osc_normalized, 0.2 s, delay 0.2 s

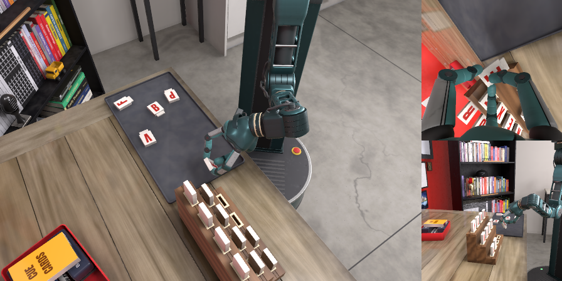R 433 -156 847, 30 -55 -78, 48 79 -37, 24, tips 0 -28 152, 2 1 142, -25 15 152. Base. Camera 920 -97 1587, -60 -9 -79, -13 99 -1

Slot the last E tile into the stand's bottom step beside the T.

[0.254, 0.157, 0.006, -0.208, -0.188, 0.077, 0.88, 0.000, 0.000, 0.000, 0.000, 0.000, 0.000, 0.000, 0.000, 0.000, 0.000, 0.000, 0.000]
